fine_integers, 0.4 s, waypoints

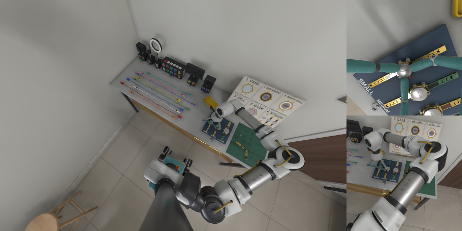R 547 -113 4, 0 0 -100, 46 -89 0, 22, tips 0 -16 165, 15 9 167, -15 9 167. Base. Camera 137 19 952, 31 18 -93, 49 -87 -1
54714,-11255,422,30515,7417,51,2156,0,-1570,16543,1513,938,16667,-1533,950,16672,0,0,0

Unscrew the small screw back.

54621,-11206,400,22142,22205,-61,679,0,-471,15941,102,39,15865,-31,51,15870,-4,9,0
